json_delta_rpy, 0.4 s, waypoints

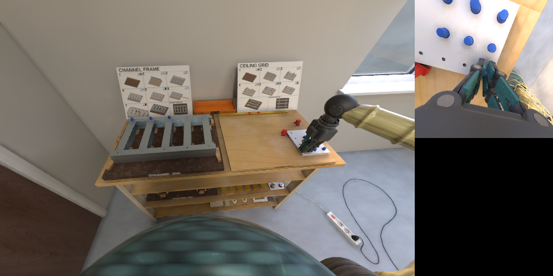R 555 -474 46, 0 0 -100, -100 -9 0, 7. Base. Head 0 46. Camera 131 -1 553, 70 0 -72, 0 -100 0

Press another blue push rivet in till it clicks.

{"arm": {"position": {"x": 0.2, "y": 0.5, "z": 10.8}, "rotation": {"roll": 0.0, "pitch": -0.1, "yaw": 0.0}, "grip": 0.00}}
